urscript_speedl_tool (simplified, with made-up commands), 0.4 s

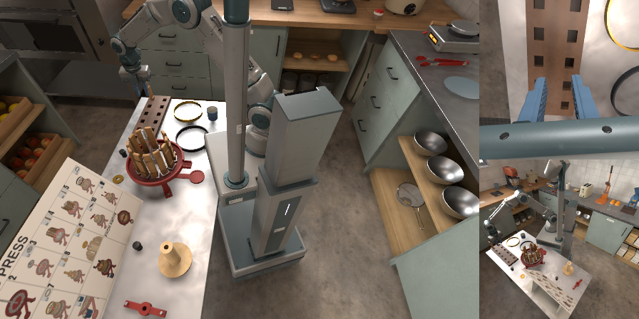R -418 668 872, 1 100 0, 100 -1 8, 28. Base. Camera 840, 1 80 61, 100 -1 0

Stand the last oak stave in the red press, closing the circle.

speedl(in_tool([0.224, -0.065, 0.044, -0.01, 0.01, 0.34]), a=5)
rq_move(190)
set_base([0.000, 0.000, 0.000])
